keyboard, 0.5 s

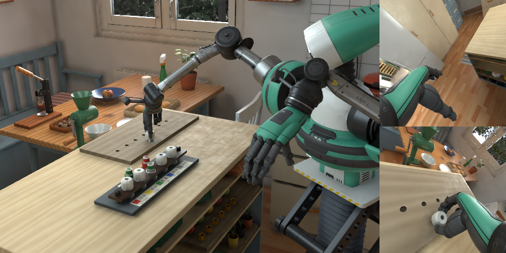R -175 694 1651, 1 100 0, -20 0 98, 34, tips 15 19 125, 24 67 126, 6 68 126, -10 41 66, -21 39 59. L 162 449 859, 0 100 0, 86 0 51, 96, tips 15 12 123, 21 -106 124, 4 -106 125, -13 -107 122, -28 -104 102. Base. Camera 747, -1 38 93, 100 2 0

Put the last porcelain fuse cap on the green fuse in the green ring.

R> r41 s3 q1 x17 thumb 1 13 -3 index -1 -3 -2 middle 0 -6 -2 ring 0 0 -6 little 1 0 -4
